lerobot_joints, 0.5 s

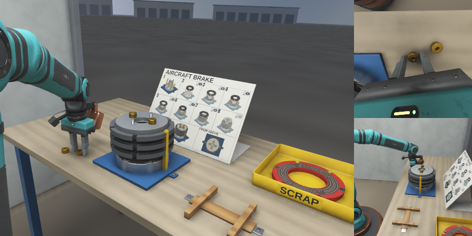R joints -16 3 111 0 66 28, 637 170 20, 0 0 -100, 21 98 0, 37. Camera -147 -336 482, 92 18 -35, 21 -98 4
{"j1.pos": -16.5, "j2.pos": 3.5, "j3.pos": 110.9, "j4.pos": -0.1, "j5.pos": 65.7, "j6.pos": 28.5, "grip.pos": 33}

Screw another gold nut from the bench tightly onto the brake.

{"j1.pos": -16.6, "j2.pos": 3.5, "j3.pos": 111.3, "j4.pos": -0.4, "j5.pos": 64.9, "j6.pos": 28.7, "grip.pos": 0}
